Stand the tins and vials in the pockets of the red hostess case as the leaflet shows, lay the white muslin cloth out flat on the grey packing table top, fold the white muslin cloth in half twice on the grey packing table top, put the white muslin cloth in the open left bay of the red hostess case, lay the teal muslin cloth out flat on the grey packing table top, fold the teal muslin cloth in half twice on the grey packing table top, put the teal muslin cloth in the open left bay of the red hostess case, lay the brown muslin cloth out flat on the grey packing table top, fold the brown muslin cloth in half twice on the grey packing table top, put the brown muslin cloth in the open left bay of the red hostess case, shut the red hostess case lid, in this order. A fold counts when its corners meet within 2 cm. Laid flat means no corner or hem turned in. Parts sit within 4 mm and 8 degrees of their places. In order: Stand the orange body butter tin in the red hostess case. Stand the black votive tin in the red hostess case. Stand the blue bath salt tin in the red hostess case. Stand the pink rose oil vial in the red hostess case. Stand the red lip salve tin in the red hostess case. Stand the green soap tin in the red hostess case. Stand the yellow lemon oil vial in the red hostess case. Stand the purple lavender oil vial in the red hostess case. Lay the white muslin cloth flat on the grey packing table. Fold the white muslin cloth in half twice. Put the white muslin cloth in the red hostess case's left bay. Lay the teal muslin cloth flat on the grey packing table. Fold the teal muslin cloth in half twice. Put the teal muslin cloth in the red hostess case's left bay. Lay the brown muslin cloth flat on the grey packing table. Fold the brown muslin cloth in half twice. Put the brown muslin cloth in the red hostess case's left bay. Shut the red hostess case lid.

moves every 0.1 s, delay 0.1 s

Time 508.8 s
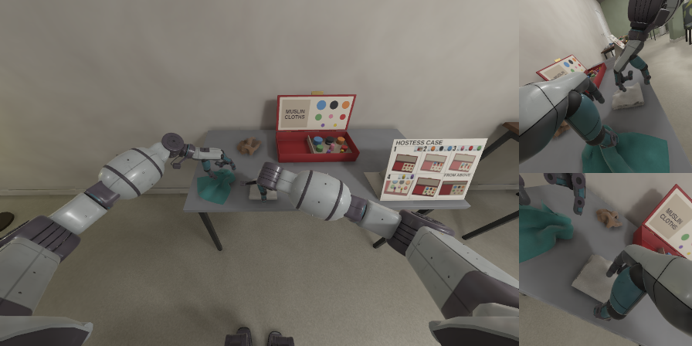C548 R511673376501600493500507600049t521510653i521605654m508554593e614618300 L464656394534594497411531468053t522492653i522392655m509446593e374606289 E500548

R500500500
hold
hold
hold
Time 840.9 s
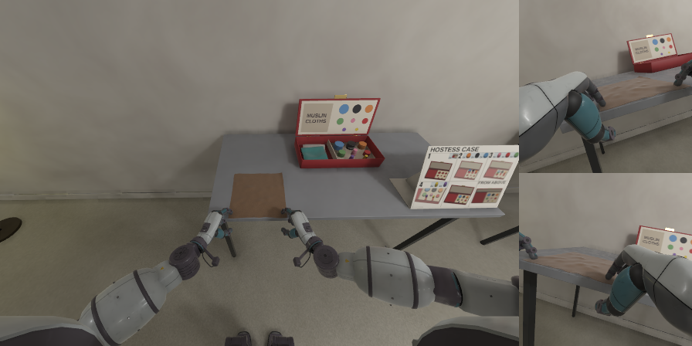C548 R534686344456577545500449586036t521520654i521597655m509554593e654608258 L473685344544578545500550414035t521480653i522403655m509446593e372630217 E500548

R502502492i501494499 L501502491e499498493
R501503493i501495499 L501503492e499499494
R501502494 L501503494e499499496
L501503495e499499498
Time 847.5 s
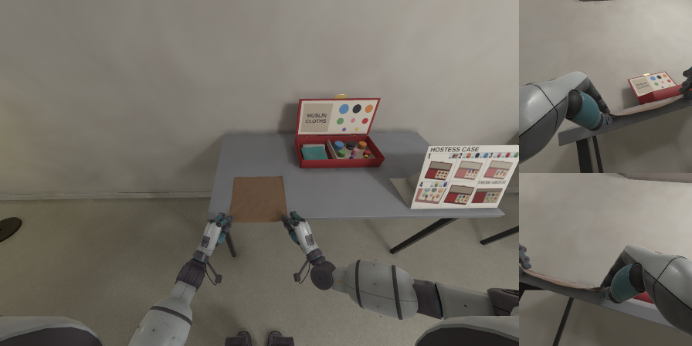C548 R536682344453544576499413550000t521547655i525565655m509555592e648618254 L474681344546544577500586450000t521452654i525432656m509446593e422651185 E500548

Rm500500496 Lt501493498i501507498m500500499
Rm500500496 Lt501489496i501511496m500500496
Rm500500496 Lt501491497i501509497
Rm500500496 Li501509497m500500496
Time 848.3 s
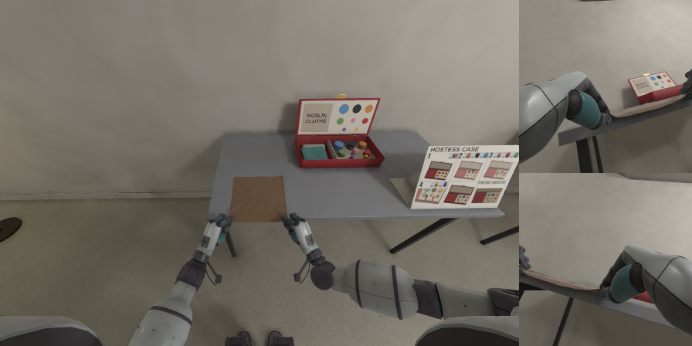C548 R536682344453544576499413550000t521546655i527562654m509555581e648618254 L474681344546544577500587450000t521451654i525433656m509446586e422651185 E500548

R500499500 L500499500m500500496
R500496500498500500500 L500497500499500500500t502486496i502513496m500500496
R500492501496500500500 L500494501497500500500t502484495i502513495m500499497
R500488502495500500500 L500490502494500500500
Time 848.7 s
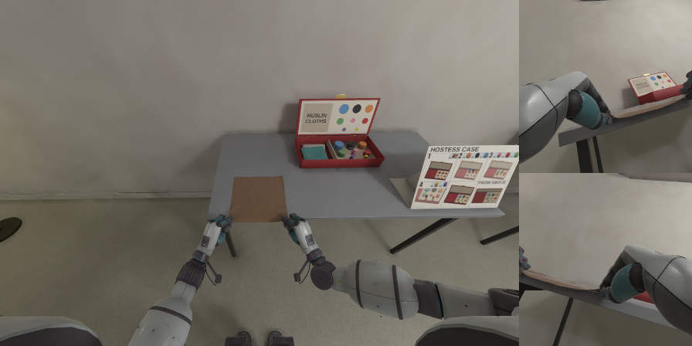C548 R536681344453545576499414551000t521546655i527562654m509556578e648617254 L475680344546545576500586449000t521451654i525435655m509446581e422651185 E500548

R500485503493500500500e510487503 L500487503493500500500i502514495m500499499
R501483506491501500500 L501484504492500500500t501490497i501510497
R500483508490501499500 L501484506490500500500t501490497m500500502
R501482510490501499500 L500482510490499500500t501488496i502512496m500500501
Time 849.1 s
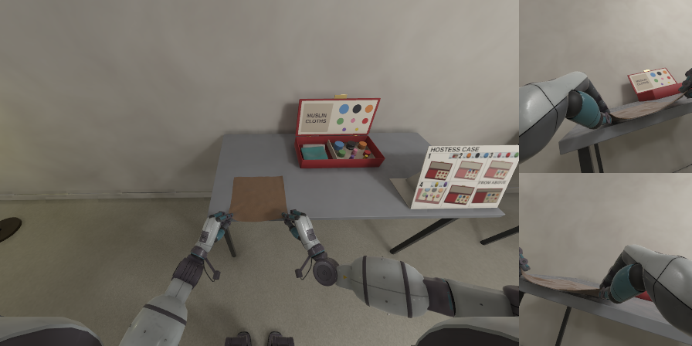C548 R535676345453551572500418558000t521546655i527562654m509556578e652612254 L474676344546551572500582442000t521450654i525433656m509445579e415649186 E500548

R500483512490501499500 L500483512490499501500t502487496i502512496
R500485513490501498500 L501484513490499501500m500500499
R500485514490501498500 L500484514490499501500t502488497i502511497
R501486514490501499500 L500485514490499501500t501487496i502512496m500500499
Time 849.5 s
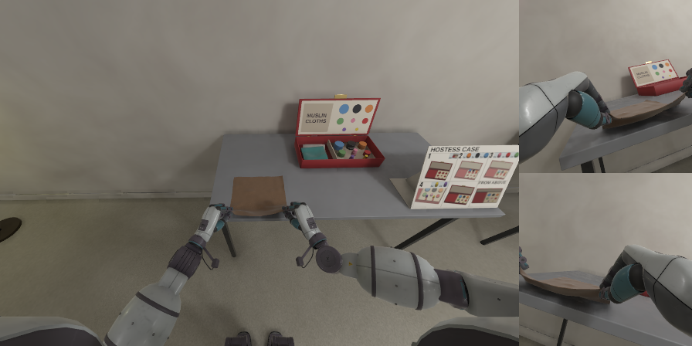C548 R536669350455563563500429570000t520546655i527562654m509556578e655607256 L475669349545563563500571429000t521450654i525434656m509444580e404647193 E500548

R501487514490501500500e505485513 L500486514490499501500t501486495i502514495
R501487514490500499500 L500487513490500500500t501484495i502515495
R500487513490500499500 L500487513490500500500t502482495i503515495
R500489513489500500500 L500488513490500500500
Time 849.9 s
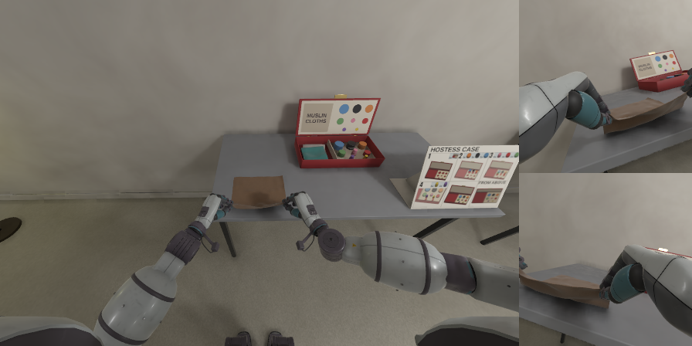C548 R536663356456572554500440580000t520546655i527562654m509556578e657601261 L475663355544572554501560420000t521451654i525436655m509444579e394645205 E500548

R500489513489500500500 L500488514490500500500
R500489514490500499500 L500489514490500500500t501483494e478488537
R500490514490500499500 L499490514490500500500t501484495i501514495e480488537
R500491516489500500500 L499490515490501500500t501483494i501515494e484489537
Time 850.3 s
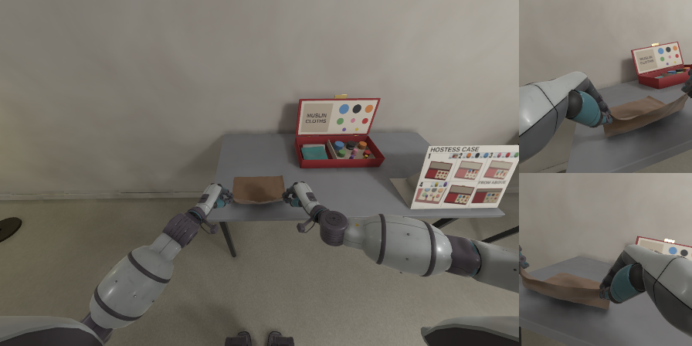C548 R535659361456579542500453588000t520546655i527562654m509556578e658595267 L475659360544579543501547412000t522450655i526435655m509444579e385641220 E500548

R501493515489500500500 L500491515489501500500e488491537
R501490517490500500500 L500489517490500500500i502515495e491490537
R501491518490500499500 L500491517490500500500t502481494e493490537
R500492518489500499500 L500491518490500500500
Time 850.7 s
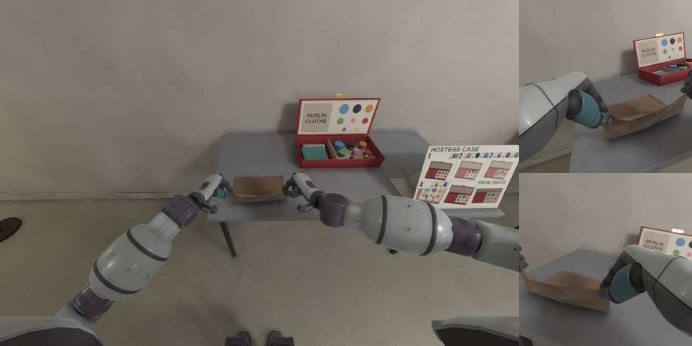C548 R536656367456585530500467594000t520546655i527561654m509556578e658588275 L475655366544585530501533406000t521451655i525436655m509444579e380637236 E500548

R499493518489500499500 L499492519489500500500
R500493520490500500500e495480523 L499493520489500500500
R500495520490500500500 L500495520490500500500
R501497519489500499500 L500497520490500500500
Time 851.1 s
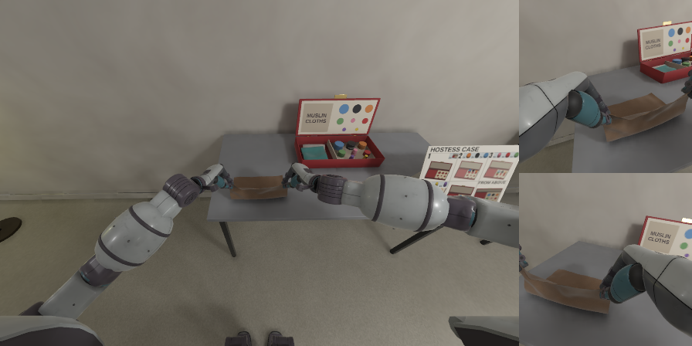C548 R535653375456588517500481598000t520546654i527561654m509556578e656581284 L474653374544588517501518402000t521451655i525435655m509444579e379634251 E500548

R500499519489500499500 L500499520490501500500t502484495i503513495
R500502520490500500500 L500501520490500500500t502483495i503514495
R500506520490500500500 L499505520490500500500t502482494i503515494
R500507520489500499500 L500507520490500500500
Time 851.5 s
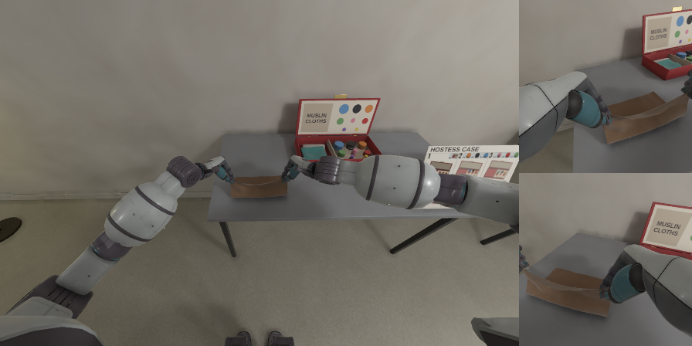C548 R535653383456590503500496600000t520546654i527561654m509556578e653575293 L475653382544590503501503400000t522451655i526436655m509444579e382631264 E500548

R500508520489500499500e486486523 L500508521490500500500
R500510520490500500500e485488523 L500509520490500500500i501514495
R501512520490500500500 L499512520490500500500
R501515519490500499500 L500515519490500500500
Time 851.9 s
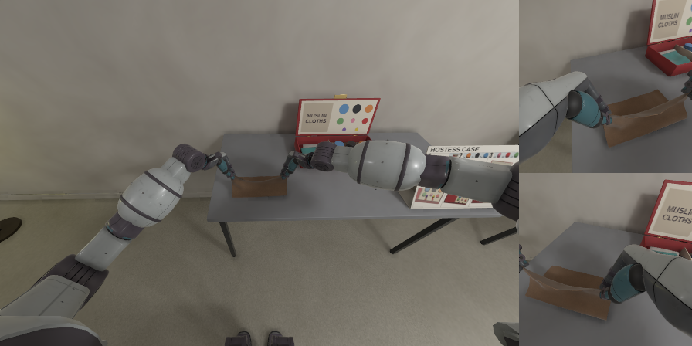C548 R535656391456589489500512599000t519546654i527561654m509556578e647570303 L474656390544589490500488401000t522451655i527436655m509444579e387629276 E500548

R500516520490500499500 L500516520490500500500t501483495i501513495
R500521519490500499500 L500520519490500500500t502482494i502515494
R500522517490500500500 L500523518491500500500t502482494
R500519514492500500500 L500519515493499500500
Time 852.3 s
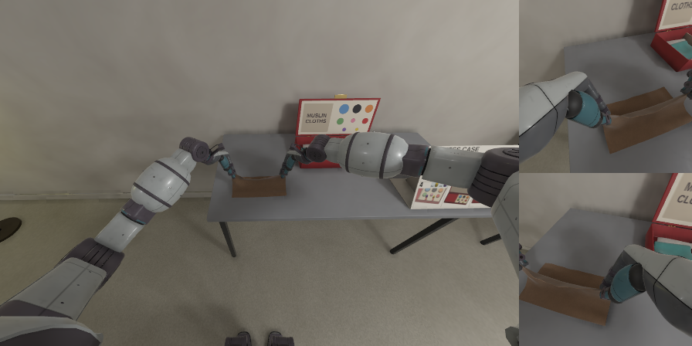C548 R535664398457587476500527596000t519546654i527561654m509556578e638570311 L474664398544586475500473404000t521451655i525436655m509444579e394628286 E500548

R500516511494500500500 L499516511494499501500i502514495
R500512507496500500500e487503509 L500512507496500501500
R500508505498500499500 L500509504498500500500t501483495i501512496
R500503503 L500503502499500500500t501487496i501509497
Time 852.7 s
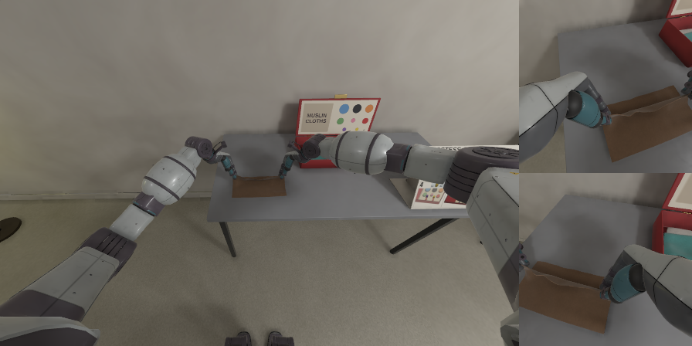C548 R535671402456584467499536593000t519546654i527561654m509556578e631573316 L474670402544584468500464407000t521451655i526436655m509444579e400627292 E500548

Lt501488497i501508498m500500501
R500501499500501500500
R500499500 Lm500500502
hold
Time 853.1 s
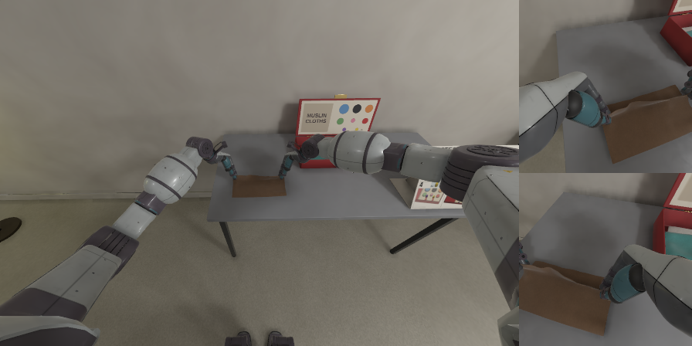C548 R536672403457584466500537593000t519546654i527561654m509556578e630573317 L474672403544583466500462407000t520450655i525434655m509445580e401627293 E500548

L500501500
hold
hold
hold
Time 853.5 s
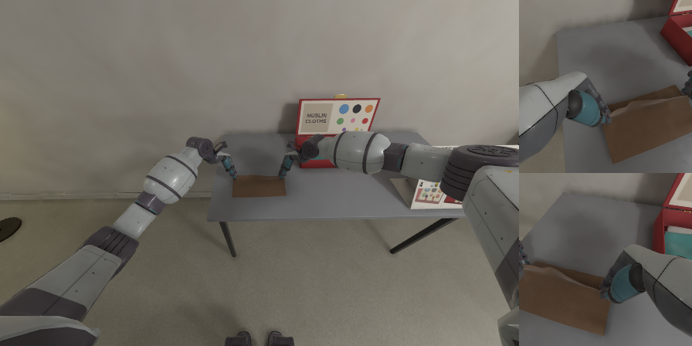C548 R535672404456584467500537593000t519546654i527561654m509556578e630573317 L474672403544583466500463407000t520449655i525433656m509444581e400627293 E500548

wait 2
R500501501499500500500 L500501501499500500500
R500502502498500500500 L500502501498500500500
R500503503497500500500 L500503502497500500500
R501504504496500500500 L500504502496500500500
R500505505494500500500 L500505503495500500500
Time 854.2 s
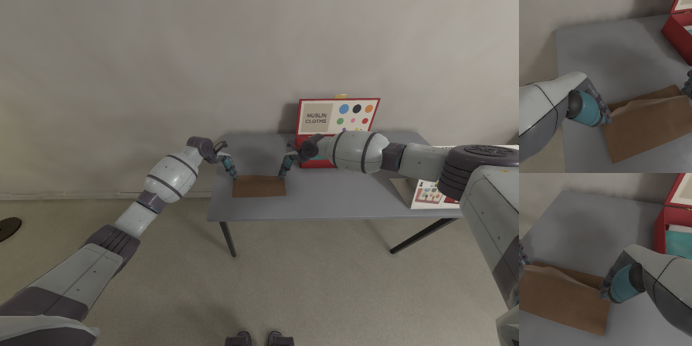C548 R536673404456583465500539592000t519546654i527561654m509556578e629574318 L474673403544582464500460408000t520449655i525433656m509444581e402626295 E500548

R500506506494500500500 L500506504494500500500
R501506506494500500500 L500506505494500500500
R501506506494500500500 L501506505494500500500
R500506506494500499500 L500507504494500500500
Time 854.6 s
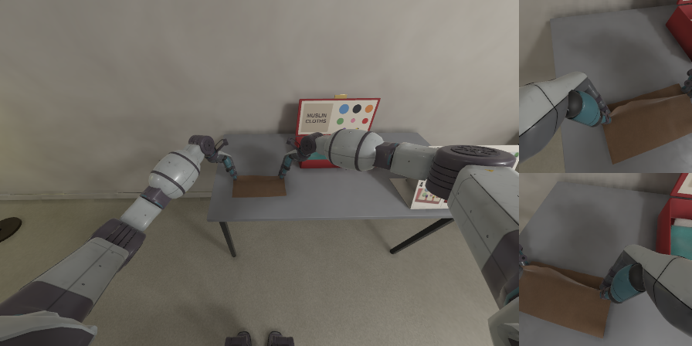C548 R536675406456580459500546589000t519546654i527561654m509556578e624576320 L474675404544580458500454411000t520449654i525433656m509444581e405625299 E500548

R501507505494500499500 L500507504495500500500
R500506505495499500500 L501506504495500500500
R500505504496500500500 L501505503496500500500
R500503503497500500500 L500503502497500500500
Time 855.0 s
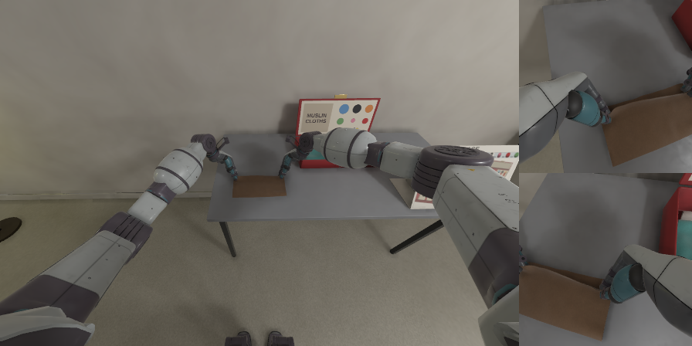C548 R536677408456576451500554584000t519546654i527561654m509556578e619579323 L475678406544576452500446416000t520449654i525433656m509444581e409623303 E500548

R501502503 L500502501
R501502501499500500500 L500501501499500501500
R500500500 L500501500
hold
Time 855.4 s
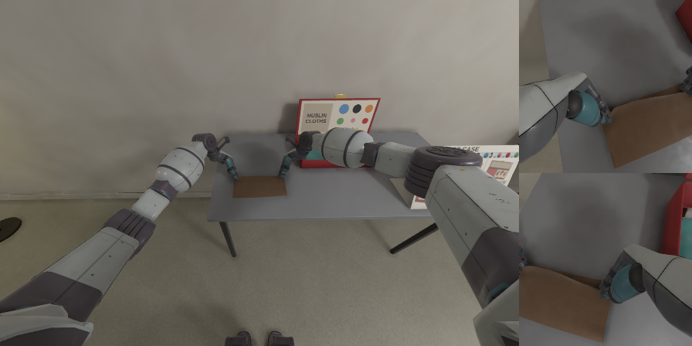C548 R536679409456574448500557582000t519547654i527561654m509556578e616580324 L475679407544574449500443418000t520449654i525433656m509444581e411622305 E500548

hold
hold
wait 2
R500500501
R500501502
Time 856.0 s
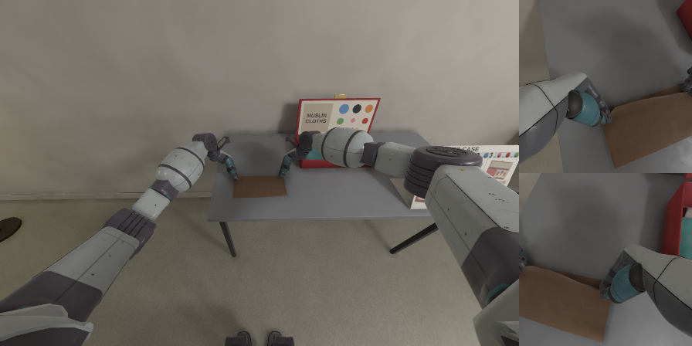C548 R536679409456574448500557582000t519547654i527561654m509556578e616580324 L475679407544574449501443418000t520449654i525433656m509444581e411622305 E500548

R500501503 L500500501
R500501503
R500500504
R500501503 L500501500
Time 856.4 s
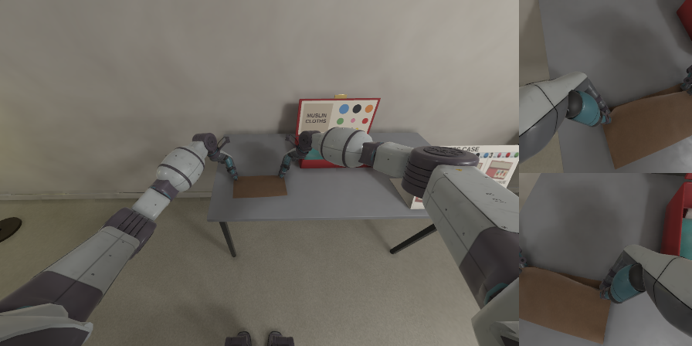C548 R536679410456574448500557582000t519547654i527561654m509556578e615580325 L475679407544574449500443418000t520449654i525433656m509444581e411622305 E500548

R500501502
R500501502
hold
hold
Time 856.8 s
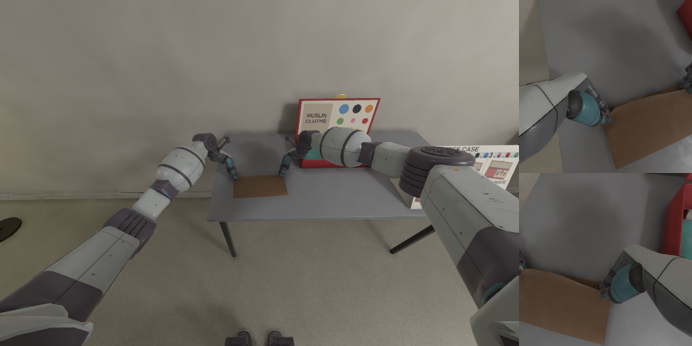C548 R536679412456574448500557582000t519547654i527561654m509556578e614581325 L475679407544574449500443418000t520449654i525433656m509444581e411622305 E500548

hold
R498494497t503516496i500491497m500500501 L501498499t501493497i501509497m500501502
R496490494t503505497i498507501m500499506 L502496498t501502499i500500499m500501505
R497490496t503493499i497515501m500501509 L502495499t501513499i498487501m500501509
R499495499t503488499i497518501m500499511 L500496500t501515499i498484500m500501509
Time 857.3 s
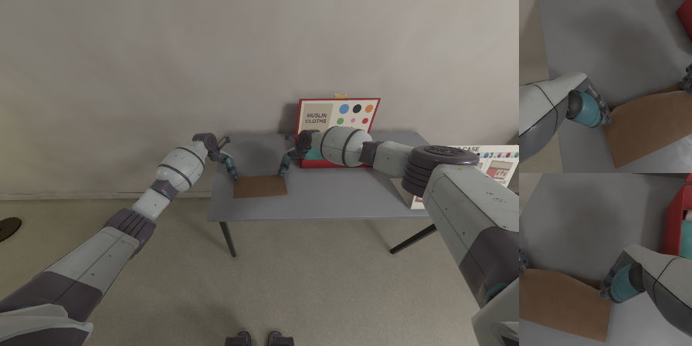C548 R535677410456574448500557582000t518547654i526563655m509555580e615579325 L475678406544574449501443418000t520450654i525433656m509445583e411622305 E500548

R500497501t502486500i498514499m500499509e499495502 L500497502t501514499i498486499m500500507
R501497502t500492500i499509499 L499497503t500507500i499495499m500500503
R501496504t500498500 L499497503i500499499
R501499503i500501500 L498498503i500501500
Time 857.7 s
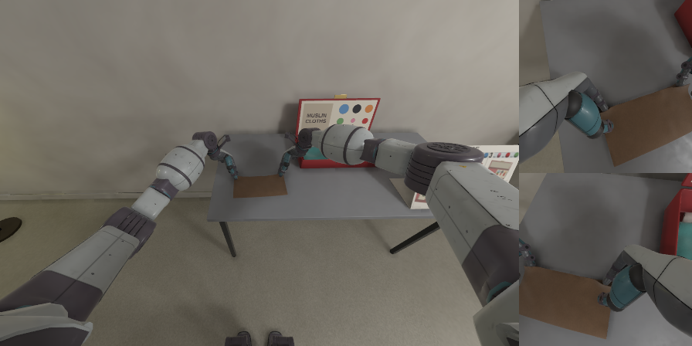C548 R535676410456574448500557582011t522535653i523579655m509554592e616577325 L475677407544574449501443418012t521465653i523418655m509446593e411622306 E500548

R501498505 L499497505
R502495507 L498495508
R503494508 L497494508
R504494507 L496493507
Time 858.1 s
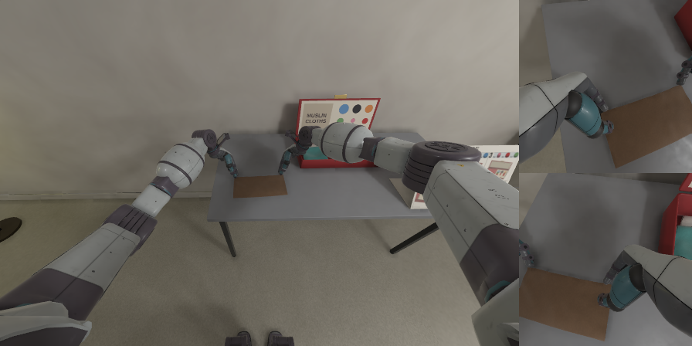C548 R536674413456574448500557582013t521535653i523581655m509554593e614577326 L474675410544574449500443418013t521466653i523419655m509446593e412620308 E500548

R504490506 L496491506
R503486505 L497487505
R503482503 L497481503
R504479499 L496478499
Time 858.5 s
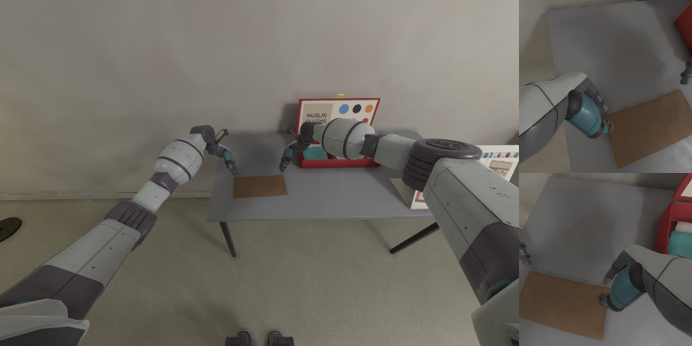C548 R537670415456574448500557582013t521535653i523581655m509554593e614576327 L473672412544574449501443418013t521466653i523419655m509446593e412618310 E500548

R504477496 L496477496
R502479494e512485498 L498479494e489496499
R501487496e507489499 L499487496e492497499
R501495499 Le497498500
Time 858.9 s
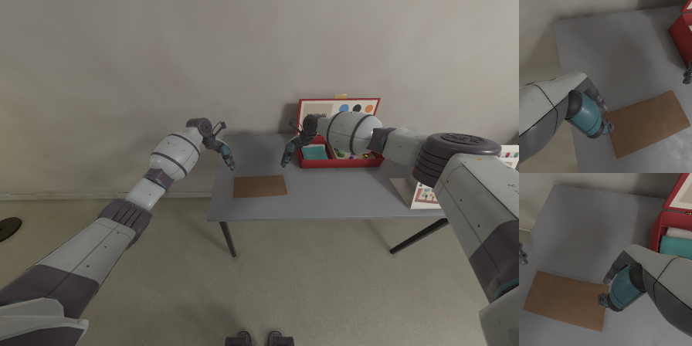C548 R539661414456574449500557582013t521535653i523581655m509554593e619570326 L472662411544574449501443418013t521466653i523419655m509446593e408616310 E500548

hold
R500500501
hold
L500499499
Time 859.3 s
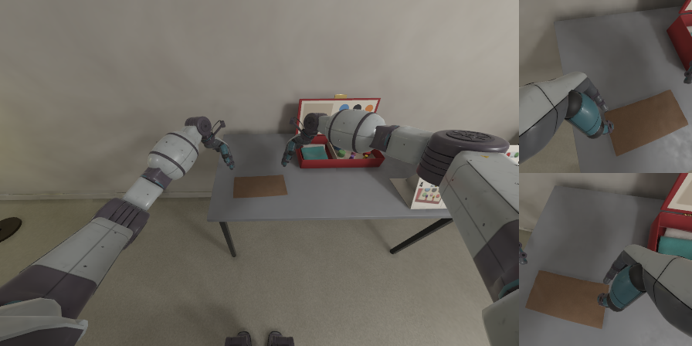C548 R539660414456574448500557582013t521535653i523581655m509554593e619569326 L471661411544574449501443418013t521466653i523419655m509446593e407616309 E500548

hold
R500499500 L500500500
hold
hold
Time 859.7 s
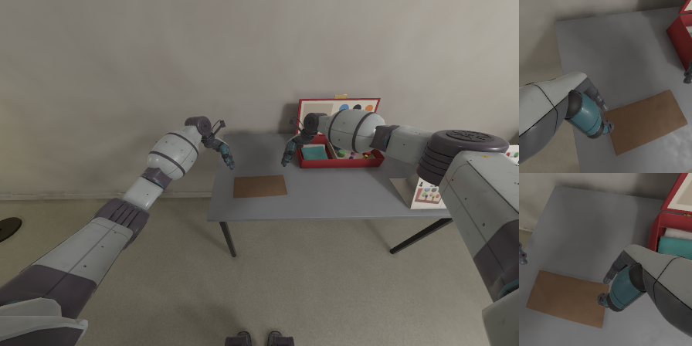C548 R539659414456574448500557582013t521535653i523581655m509554593e619569326 L471661411544574449501443418013t521466653i523419655m509446593e407616310 E500548

hold
hold
R499500497502500499500 L501500495502500500500
R499500494504500499500 L502500489504501500500
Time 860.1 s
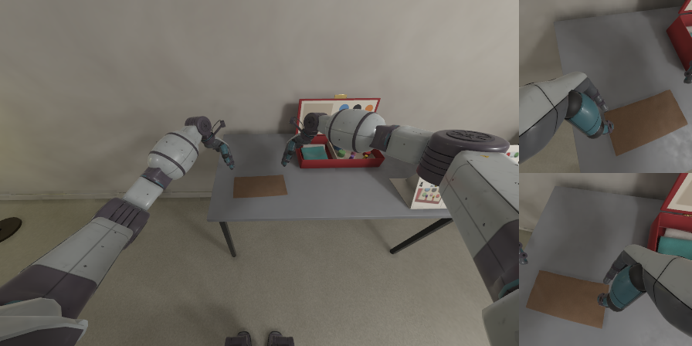C548 R539659414456574449500557582013t521535653i523581655m509554593e619569326 L471661410544574449501443418013t521466653i523419655m509446593e407616310 E500548

R499501490506500499500 L502501482506502500500
R499502486507499499500 L503501477507502501500
R498505484509499499500 L504503473509502502500
R498507484510499499500 L506505473510503501500
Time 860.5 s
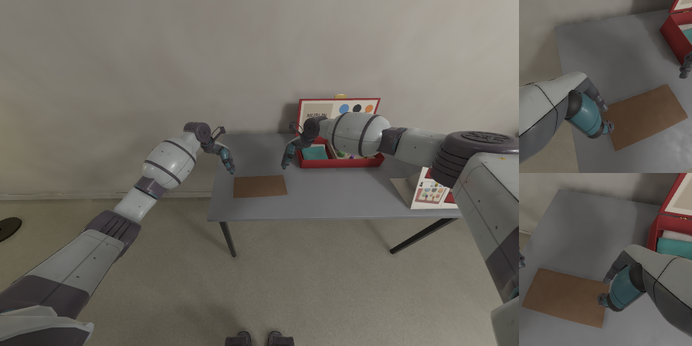C548 R538660409458579455500549587013t521535653i523581655m509554593e625568323 L473661403542579455499451413013t521466653i523419655m509446593e402620302 E500548

R497509484511499498500 L506507474510503501500
R496511485511499498500 L506509476510503502500
R496514486510499498500 L506513479510504502500
R496517487510499498500e507503493 L506516481510504502500
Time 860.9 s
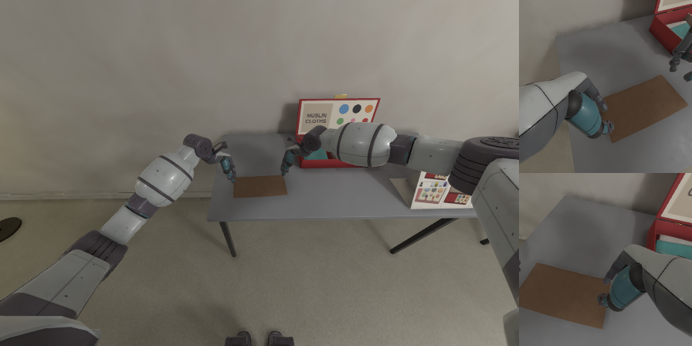C548 R537664404461586467500536593013t521535653i523581655m509554593e632568317 L475664393538586465497464407013t521466653i523419655m509446593e394626290 E500548

R497518490509499497500 L506518485508503502500
R497517493507499497500 L506517489507502502500
R498516495505499498500 L504516493505502502500
R498512497504500499500 L503512496503501501500
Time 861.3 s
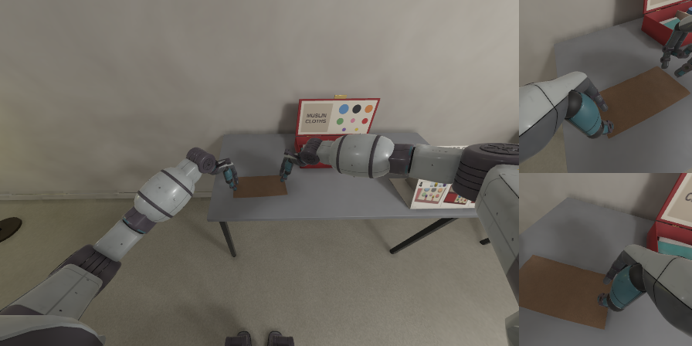C548 R536672400466591478500523597013t521535653i523581655m509554593e634570315 L477672387533591476493477403013t521466653i523419655m509446593e392630281 E500548

R499510499 L501510499502500500500
R500512499 L500511499
R500512500 L499511499
R500508501 L500508501
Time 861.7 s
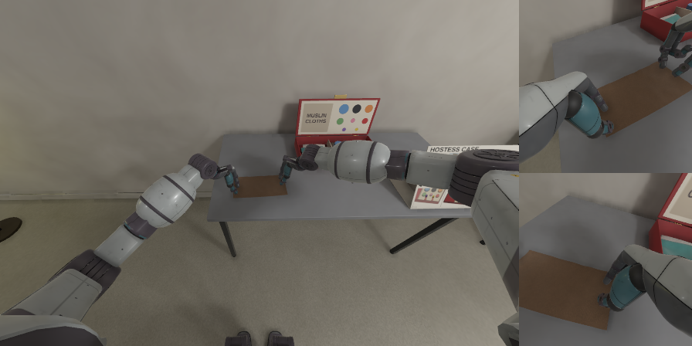C548 R536677399466592480500521598013t521535653i523581655m509554593e633574314 L478677386533592478492479402013t521466653i523419655m509446593e392632278 E500548

R500506500 L500506501
R500504499 L500504500
R500502500 Li500499500
R500502500
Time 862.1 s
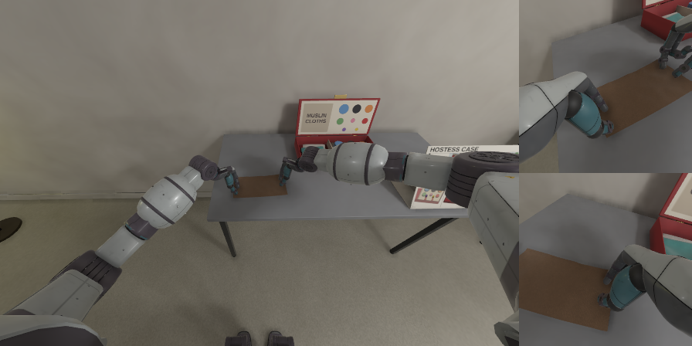C548 R535679399466592480500521598013t521535653i523581655m509554593e633575315 L478679387533592478492480402013t521466653i523420655m509446593e392632278 E500548

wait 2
Ri499501500 Li499498501
hold
R501501499 L500502500i499497501
R501502497i500502501 L500503502499501500500
R502502495e503498499 L499503505
